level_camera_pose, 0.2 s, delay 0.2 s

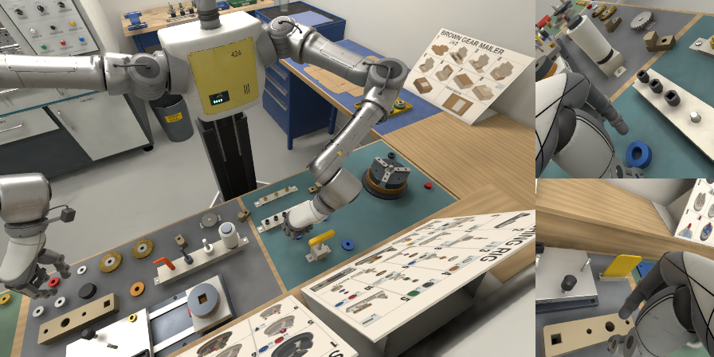R -531 563 195, 1 100 0, -28 0 -96, 10, tips 16 33 135, 17 71 136, 7 47 81, -11 43 71. L 54 699 386, 0 100 0, 97 0 23, 26, tips 14 -21 134, 17 -80 136, 7 -47 81, -11 -43 71. Camera 732, -5 75 66, 100 6 0
R367641299501600500472500404010t500500500i500500500m500500500r500500500 L514675347500600500597500523026t500500500i500500500m500500500r500500500

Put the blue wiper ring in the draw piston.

R367641299501600500472500404011 L514679347500600500597500523027
